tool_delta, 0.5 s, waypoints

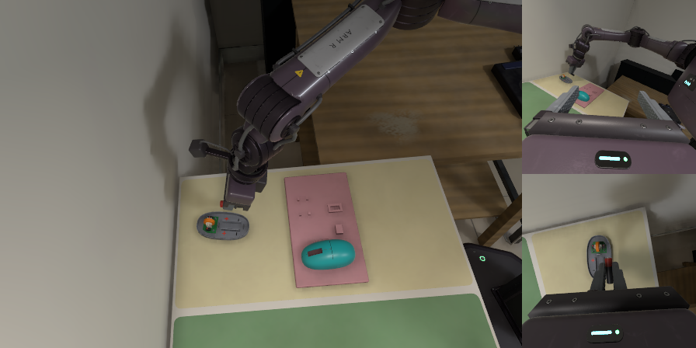R -107 695 386, -34 94 2, 6 0 100, 12. L 310 509 66, -44 7 90, 87 -20 44, 110. Camera 767, -5 84 54, 100 6 0

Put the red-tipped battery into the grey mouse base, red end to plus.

R503500501498500505488 L500500500500500500500
